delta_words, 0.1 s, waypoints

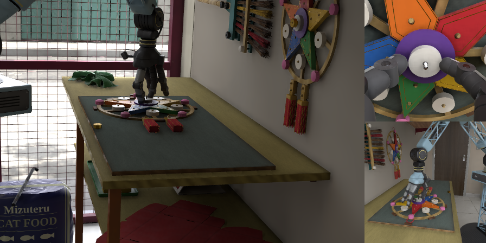R -105 456 2140, 1 100 2, 42 -2 91, 42, tips 0 -36 176, 30 97 176, 0 29 177, -30 102 174. Base. Camera 517, 1 25 97, 100 -5 0

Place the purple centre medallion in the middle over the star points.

R up 1 open 2t500499501i500500500m500501500r500501500 B501500500
